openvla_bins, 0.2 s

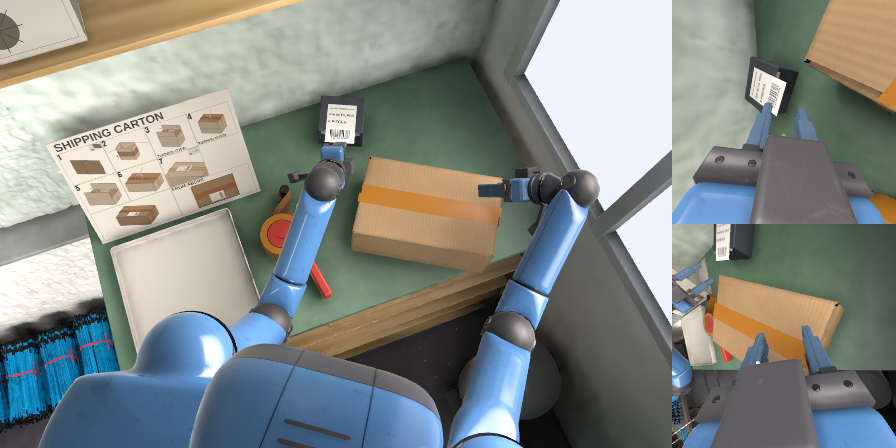R 357 -78 1341, -52 -4 85, 85 -10 52, 50. L 11 -172 1444, 17 -40 90, 4 92 40, 34. Base. Camera 1416, 0 -37 -93

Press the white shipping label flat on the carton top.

131 130 128 130 128 126 136 126 121 139 133 113 132 92 128 128 128
